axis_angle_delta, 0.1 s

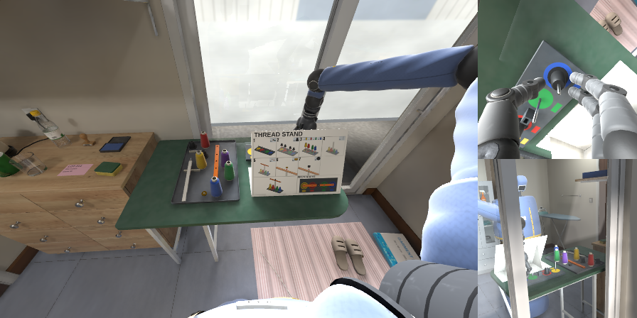R 792 -512 66, -3 2 -100, -93 -37 2, 44, tips 0 -34 177, 15 32 178, -15 33 179. Base. Camera 139 -24 637, 72 -14 -68, -19 -98 0

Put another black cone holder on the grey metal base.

position: 0.2 1.7 3.7; rotation: 0.09 0.04 1.00 1.0; gripper: 4.4; thumb: 0.0 0.0 0.0; index: 0.0 0.1 0.0; middle: 0.0 0.1 0.0
base: 0.0 0.0 0.0
